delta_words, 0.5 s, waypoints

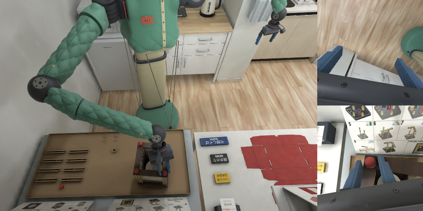R -1 870 218, 15 81 -57, -96 0 -27, 33. L 778 829 1158, 0 100 0, -97 0 -24, 110. Base. Camera 1146, -3 82 57, 100 3 0

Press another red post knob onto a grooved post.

R up 13 near 2 tipaway 10 tipleft 3 L right 0 B500500500
